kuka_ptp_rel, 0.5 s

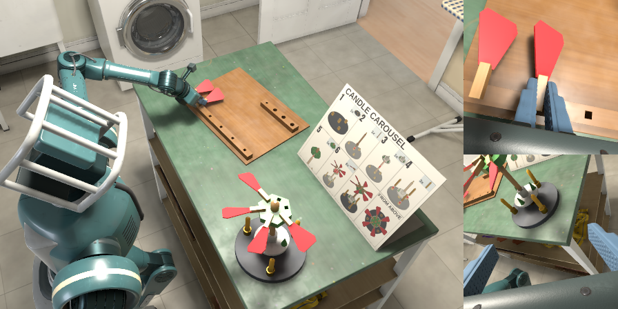R joints -29 53 67 127 -63 84 -12, 318 -363 215, 57 65 -50, 58 -75 -31, 110. L joints 60 97 -75 111 -123 47 53, 443 531 49, 58 23 -78, 37 -93 0, 11. Torso joints 340. Base. Camera 224 -644 1180, 17 61 -77, 96 -27 0

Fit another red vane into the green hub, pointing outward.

L: PTP_REL {A1 1.81, A2 1.43, A3 3.71, A4 1.17, A5 4.40, A6 3.93, A7 -3.60}
L: GRIP(0.0)
